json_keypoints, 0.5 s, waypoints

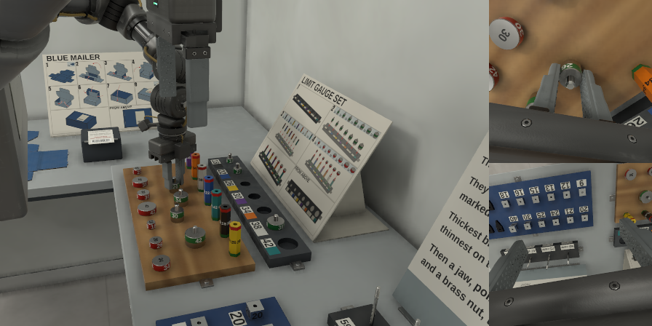R 312 -154 386, 0 0 -100, 0 100 0, 110. L 426 335 27, 0 0 -100, 91 42 0, 25. Base. Camera 172 -652 540, 37 83 -41, 92 -40 3
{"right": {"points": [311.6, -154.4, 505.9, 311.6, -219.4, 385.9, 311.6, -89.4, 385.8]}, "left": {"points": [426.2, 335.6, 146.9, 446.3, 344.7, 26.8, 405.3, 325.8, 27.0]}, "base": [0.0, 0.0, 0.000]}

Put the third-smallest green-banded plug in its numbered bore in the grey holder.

{"right": {"points": [311.5, -154.5, 505.9, 311.5, -219.5, 385.9, 311.5, -89.5, 385.8]}, "left": {"points": [441.2, 333.0, 208.8, 449.8, 336.8, 88.8, 431.6, 328.5, 88.8]}}
